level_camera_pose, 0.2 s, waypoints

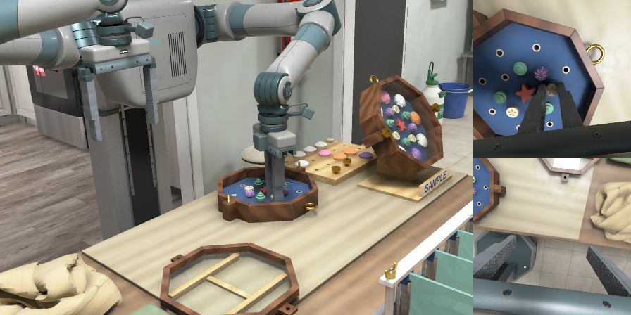R -240 300 1041, 0 100 0, -70 0 -72, 128. L 67 525 1167, 0 100 0, 41 0 -91, 20. Base. Camera 566, -2 34 94, 100 5 0
R440575510500600500430500428128 L517631542500600500541500409020 B500500500

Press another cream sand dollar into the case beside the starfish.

L517635542500600500541500409011
